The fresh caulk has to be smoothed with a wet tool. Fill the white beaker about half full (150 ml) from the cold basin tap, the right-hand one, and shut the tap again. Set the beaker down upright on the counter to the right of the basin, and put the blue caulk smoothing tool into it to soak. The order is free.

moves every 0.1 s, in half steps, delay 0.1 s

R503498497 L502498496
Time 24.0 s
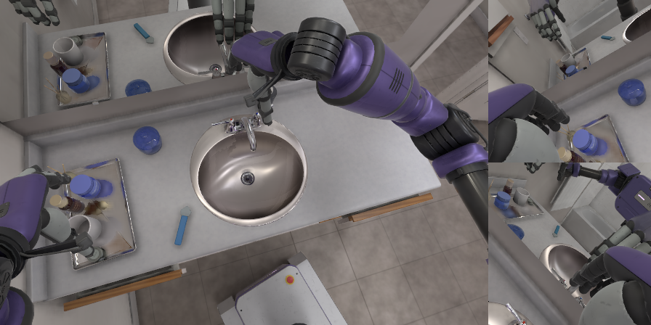C570 R510669361500600500450500586168t526482716i537682718m507683719r478684713l451681680e636652319 L399674271499600500551500414168t526519716i537318718m507317719r478316713l451319680e393677150

R501498498
Li502500500m501500500r500518502l500504502
Li503500500m502500500r501572489l503539511
Li504500500m503500500r503601448l510593492
Lm503500500r504581408l512602442
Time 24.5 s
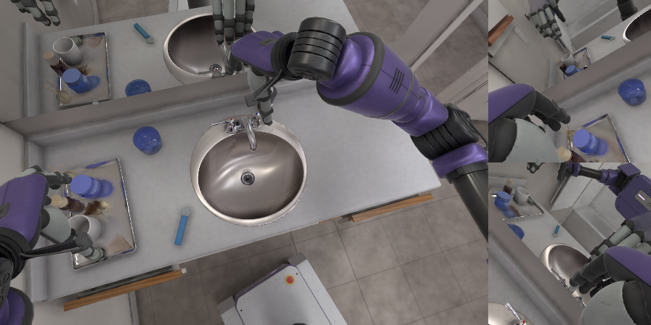C570 R510670361500600500449500586168t526482716i537682718m507683719r478684713l451681680e636652319 L399674271500600500551500414168t526519716i540318718m509317719r478397694l455373690e393677150

Lr504534428l508560421
Lr501505469l502513443
Lr500501495l501499481
Lr500500496l501500496
Rt512507502i500506498m500502500 Lr500500496l501500497
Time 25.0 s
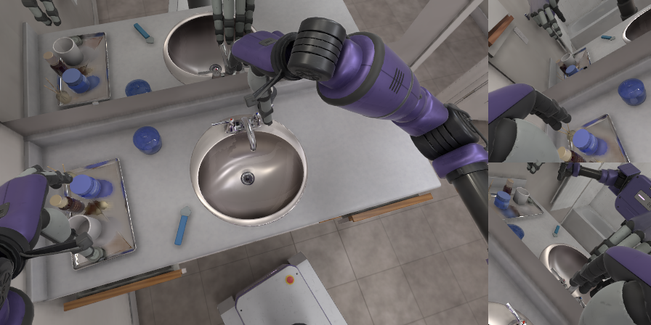C570 R510670361500600500449500586168t526482716i537682718m507683719r478684713l451681680e636652319 L399674271500600500551500414168t526519716i541318718m511317719r482431622l463434609e393677150

Rt564546501i503526488m500516498r499507498l499501499 Lr500500496
Rt599598476i506549471m500540492r498521493l495508495 Lr500500497l500499498
Rt582638440i509557458m501559479r494551475l489518487 Lr500499497l500499498
Rt511642420i506539468m501560465r493549471l483532473 Ll500499498
Rt466598440m501532478r494538471l485528474
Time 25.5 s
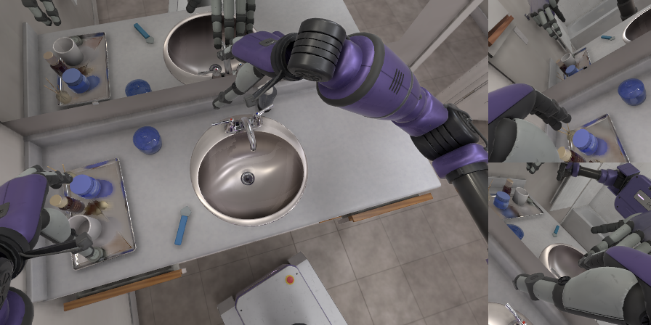C570 R510670359500600499450501587075t636635658i545739684m507732708r474724696l440696669e636652319 L399674271500600500551500414168t526519716i541318718m511317719r483430616l463432605e393677150

Rt467544474i501509490r497514490l491513487
Rt484511495i502506493m500520485l496504495
Rt495492512i503491507m500474511r498494503l499499500
Rt488479523i503480517m501379502r503412517l505453527
Rt475470527i504466524m502335438r507346467l521380514
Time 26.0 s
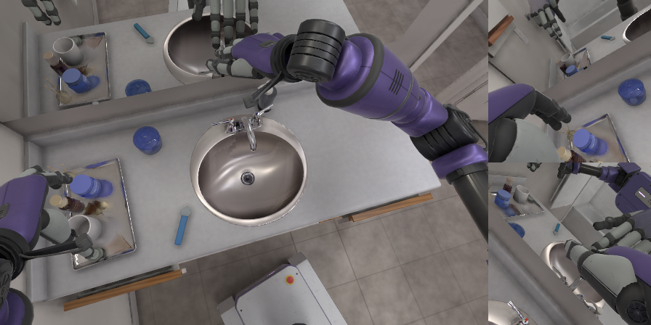C570 R510669361501600499450501587012t596668647i548728693m508685721r473698707l433697666e635651319 L399674271500600500551500414168t526519716i541318718m511317719r483430616l463432604e393677150

Rt463471519i504471517m502384398r509365404l528364452
Rt471481509m501465422r504441405l518419414
Rt487489505i501497501m500498473r502494455l511482440
Rt497497499i500500499m500500489r501500488l504501482
Rt499498499i500502498m500502491r500502492l501502493 Lt500499500i500502501m500501500
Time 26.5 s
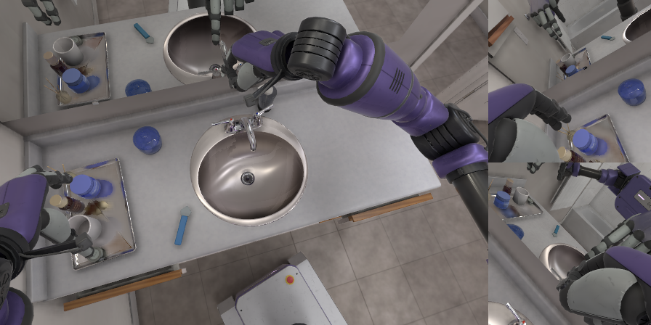C570 R510670361500600500450500586000t558638667i550689716m510569618r483563609l462564601e636652319 L399674271500600500551500414168t526519716i541318718m511317719r483430616l463432604e393677150

R503500497i500505497m500502494r500500496l501501497 Lt500491502i500512501m500509500
R509502495500498500500i501506496r500501497l500501497 Lt500486502i500514501m500512500
R519512495500496500500r500501498l500500498 Lt500487501i500511500m500512500
R528522494500494500500 Li500510499m500512500
R540532493501494498500 L503498499i500511500m500512500
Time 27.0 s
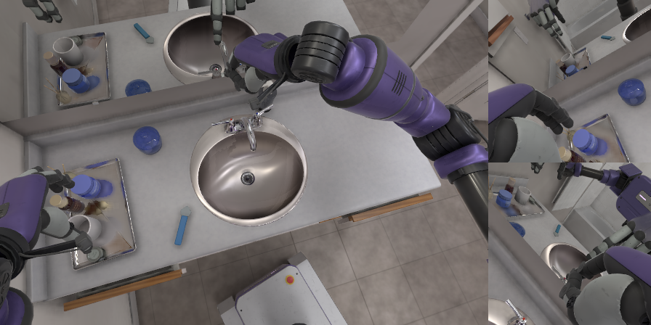C570 R513673360500600501447500585000t557637665i550686717m510571612r483565603l462565596e640654319 L399674271500600500551500414142t526503720i541336720m511333719r483430616l463432604e393677150

R550538490501492498500i501507496 Li500511500m500512500
R556544491501490498500i501507496 Lt500496498i500512500m500512500
R558548491499488497500i501507496 Lt500490500i500511500m500512500
R560550492499488497500i501507496 Lt500488500i500504500m500510500
R558548491500490496500i501507496 Lt500488500i500504500m500505500
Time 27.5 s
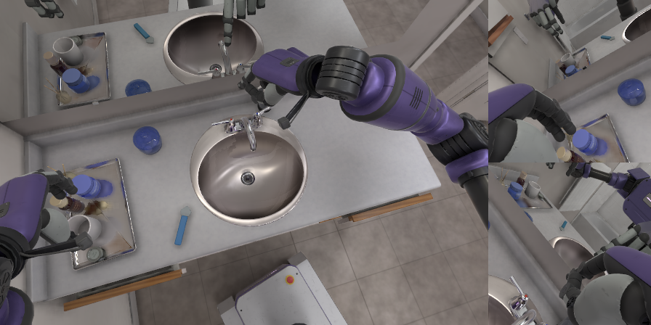C570 R527685359501600503439498580000t557637665i550686717m510571612r483565602l462565595e658664318 L399674271500600500550500414114t526493718i541353720m511353719r483430616l463432604e393677150

R560546492500490496500i501507496 Lt500489500m500503500
R558546491497490497500i501507496e554522490 Lt499500500i500501500
R559548494497490497500i501507496 Lt500493500i500505500m500506499r500499497l501499498
R557546493498490495500i501507496 Lt500496500i501500500m501500500r500499500l501500500
R551540493499490497500i501507496 Lm500499500
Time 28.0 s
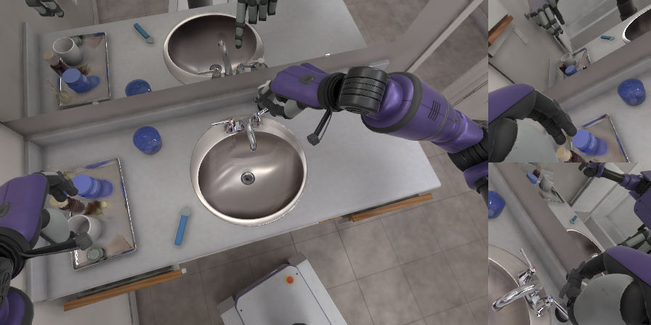C570 R543698357504600505432499573000t557637665i550686717m510571612r483565602l462565595e677669315 L399674271500600500550500414097t526481718i541358720m511358719r483429615l463431603e393677150

R542534493499492497500i501507496 Lt500499500i500498500r500500501
R531524493499496497500i501507496 Lm500499500
R520514498499498497500
R510506496i501507496
R505502498
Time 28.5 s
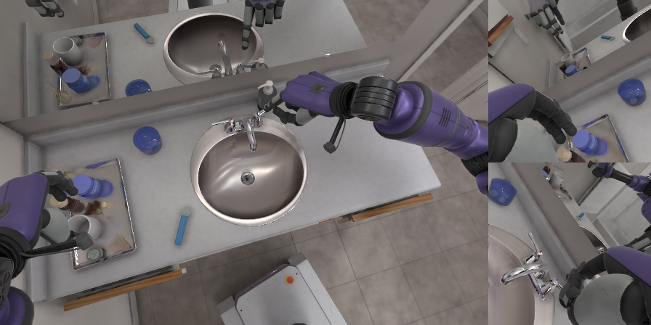C570 R550704356504600505429499570000t557637665i550686717m510571612r483565602l462565595e686672312 L399674271500600500551500414099t526481718i541356719m511356719r483430616l463432604e393677150

hold
hold
hold
hold
hold
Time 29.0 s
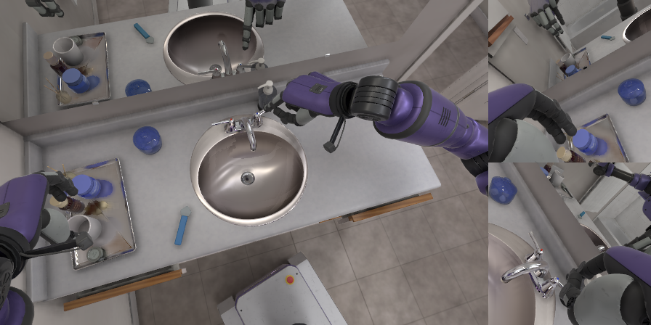C570 R550704356505600505429500570000t557637665i550686717m510571612r483565602l462565595e686672312 L399674271500600500551500414099t526481718i541356719m511356719r483430616l463432604e393677150

R502496496 L503496497
hold
R503496497
L502496496
hold
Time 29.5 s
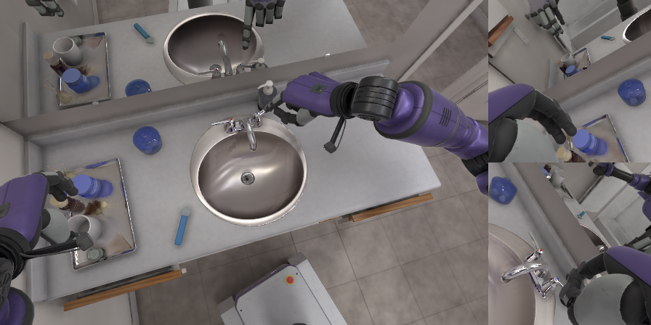C570 R550704356505600505429500570000t557637665i550686717m510571612r483565602l462565595e686672312 L399674271500600500551500414099t526481718i541356719m511356719r483430616l463432604e393677150

hold
L501500498500498500500
L497506497503496499500
L493512495503492497500
L490520492506486496500e504516491
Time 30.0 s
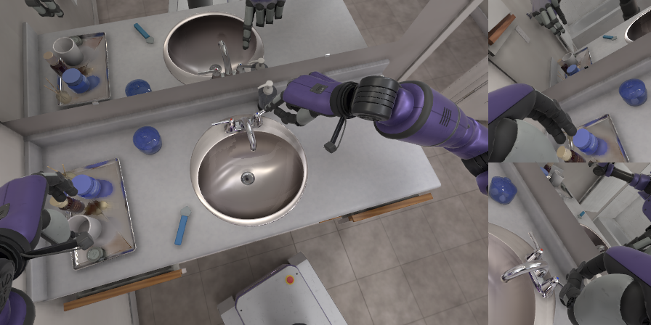C570 R550704356505600505429500570000t557637665i550686717m510571612r483565602l462565595e686672312 L398675271501600501553501415099t526481718i541356719m511356719r483430616l463432604e393678149

L487524490507482494500e502518484
L485532489509478493500e503524477
L479536487512474492500e503528473
L478542485512472492500e503532467
L477542482513470490500e504532465
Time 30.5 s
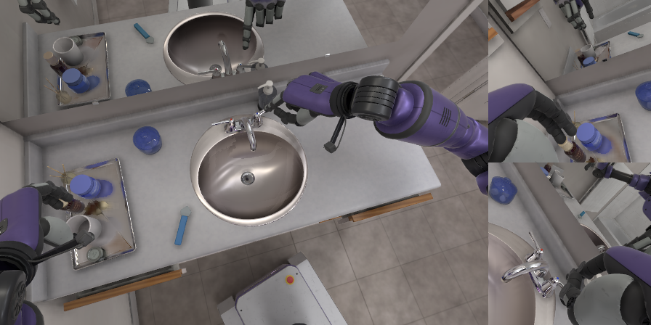C570 R550704356505600505429500570000t557637665i550686717m510571612r483565602l462565595e686672312 L396682269505599510567504426098t526481718i541356719m511356719r483430616l463432604e392683141

L496500498500498500500
hold
hold
L501496498
hold
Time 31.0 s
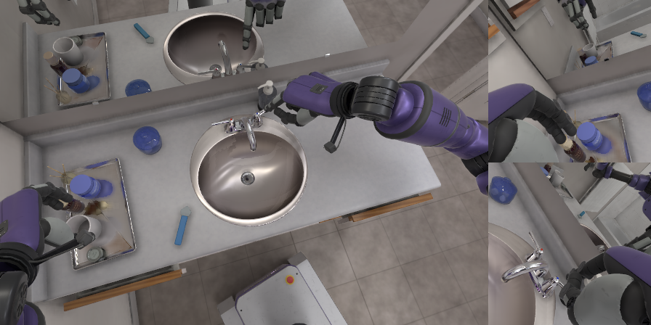C570 R550704356505600505429500570000t557637665i550686717m510571612r483565602l462565595e686672312 L395683269505599510568503427098t526481718i541356719m511356719r483430616l463432604e392683141

R501498498 Le509508519
Le520524530
L503498499e533538542
Le539544546
Le541542547
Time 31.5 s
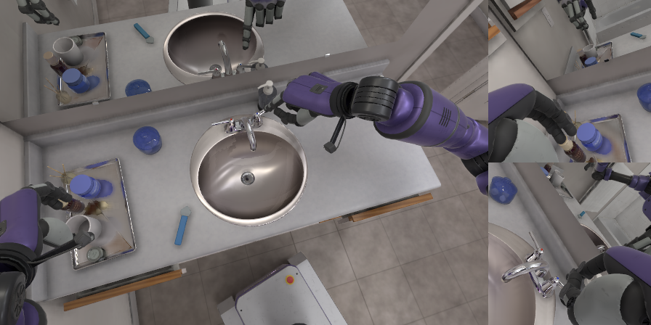C570 R550704356505600505429500570000t557637665i550686717m510571612r483565602l462565595e686672312 L395682269506599510568504427098t526481718i541356719m511356719r483430616l463432604e397690146

Le542540550
Le544536551
Le545534549
Le532522537
hold
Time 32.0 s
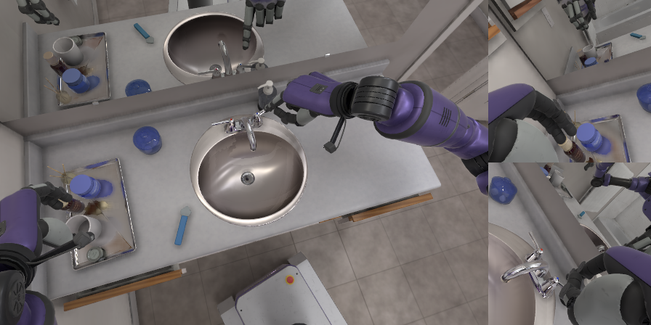C570 R550704356505600505429500570000t557637665i550686717m510571612r483565602l462565595e686671312 L395683269506599510568504427098t526481718i541356719m511356719r483430616l463432604e406699154

hold
hold
L502500496500498500500e500498500
L500504494503496499500e495500487
L498510488508490497500e490506472
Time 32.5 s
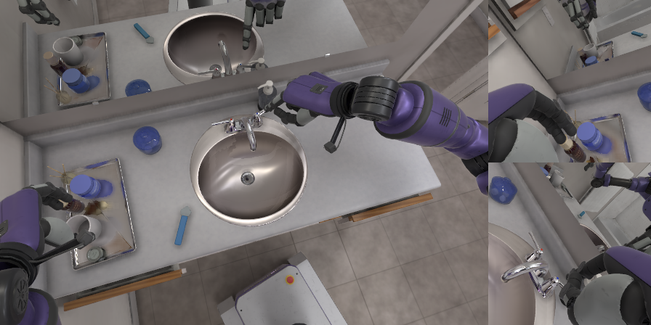C570 R550704356505600505429500570000t557637665i550686717m510571612r483565602l462565595e686671312 L395683269505599510569504428098t526481718i541356719m511356719r483430616l463432604e406699153

L498516484513484495500e499520467
L498522480516478492500
L497526477517474490500
L497532475517472490500
L497534477517472490500
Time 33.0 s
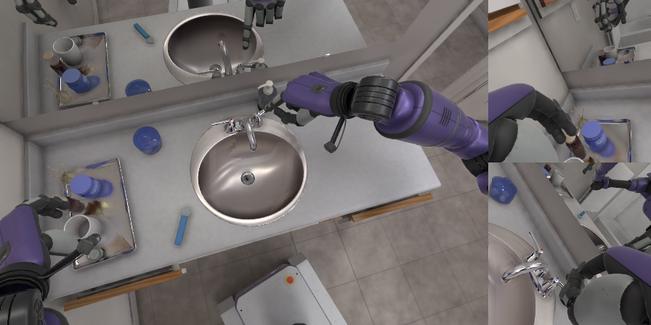C570 R550704356505600505429500570000t557637665i550686717m510571612r483565602l462565595e686671312 L394689265508596527583509445098t526481718i541356719m511356719r483430616l463432604e409709142

L493534475516472492500
L489532474516470492500
L485534472517470490500
L481534473517472490500
L474534470516472492500
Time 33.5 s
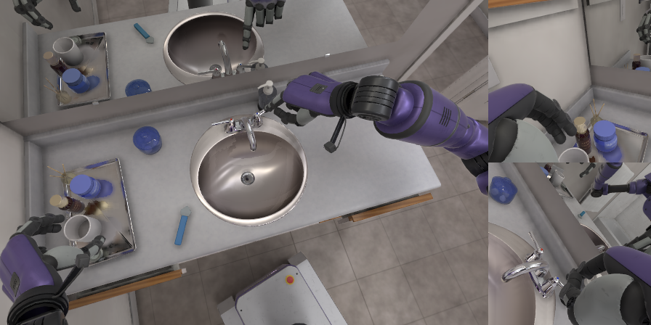C570 R550704356505600505429500570000t557637665i550686717m510571612r483565602l462565595e686671312 L390698260507588546595508470098t526481718i541356719m511356719r483430616l463432604e419724131

L470534468516470492500
L470534468517470490500
L473532471515472491500e540536482
L476528475512474492500e533528488
L480524481510478496500
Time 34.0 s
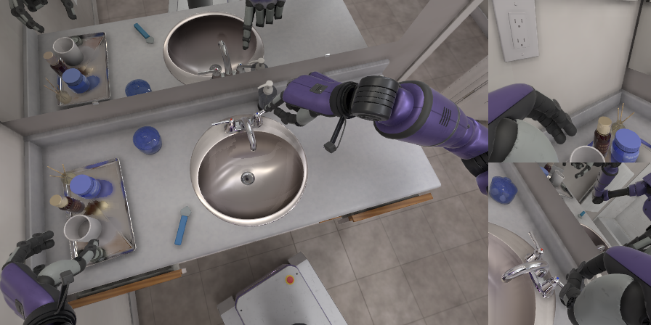C570 R550704356505600505429500570000t557637665i550686717m510571612r483565602l462565595e686671312 L382705253501579561600502496098t526481718i541356719m511356719r483430616l463432604e430735121

L488516486506486496500
L493510491503492499500
L496502494500496500500
hold
hold
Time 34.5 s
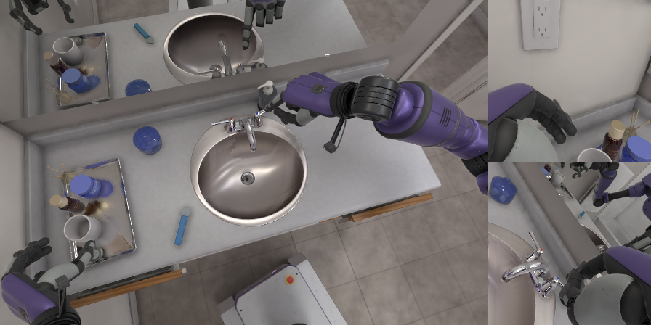C570 R550704356505600505429500570000t557637665i550686717m510571612r483565602l462565595e686671312 L380708252497577564600500503098t526481718i541356719m511356719r483430616l463432604e434738119

hold
L501502503
L500508504
L500516511
L500524515
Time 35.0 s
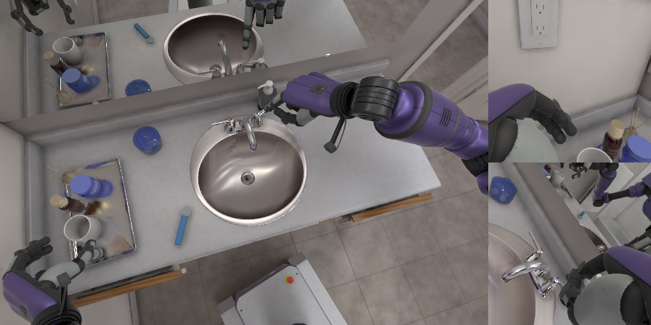C570 R550704356505600505429500570000t557637665i550686717m510571612r483565602l462565595e686671312 L380710253497577564600501503099t526481718i541356719m511356719r483430616l463432604e434738120

L500534522
L500542526
L499546528502498501500
L499546528e515508511
L498542525
